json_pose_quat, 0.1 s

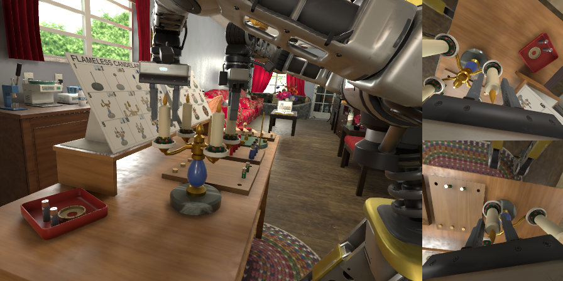R 372 -88 250, 0 0 -100, -42 91 0, 36. L 499 53 249, 0 0 -100, 95 33 0, 38. Base. Camera 186 566 340, 34 -91 -24, -93 -36 7
{"right": {"position": [0.372, -0.088, 0.250], "rotation": [0.002, -0.217, 0.976, 0.001], "gripper": 0.036}, "left": {"position": [0.499, 0.053, 0.249], "rotation": [0.001, 0.580, 0.814, 0.002], "gripper": 0.038}, "base": [0.000, 0.000, 0.000]}

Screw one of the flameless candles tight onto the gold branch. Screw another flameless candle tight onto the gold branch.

{"right": {"rotation": [0.001, -0.216, 0.976, 0.002], "gripper": 0.003}, "left": {"position": [0.499, 0.054, 0.249], "rotation": [0.000, 0.581, 0.814, -0.002], "gripper": 0.002}}
